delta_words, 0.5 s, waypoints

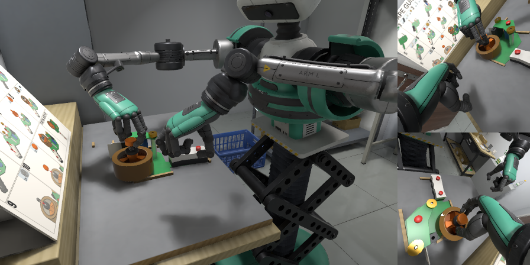R -185 312 611, 0 100 1, 89 0 -46, 39, tips 15 20 124, 24 74 125, 7 73 126, -10 40 66, -21 39 59. L -28 286 466, -1 100 -1, 100 1 -3, 26, tips 16 -19 107, 17 -75 107, 7 -44 74, -10 -41 66, -21 -39 59. Base. Camera 440, 0 43 90, 100 1 0

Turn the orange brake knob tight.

R away 1 cw 22 close 22t501517497i499491499m499490497r500500497l500500497 L right 0 open 1t501500499m500500500l499500499 B500500500
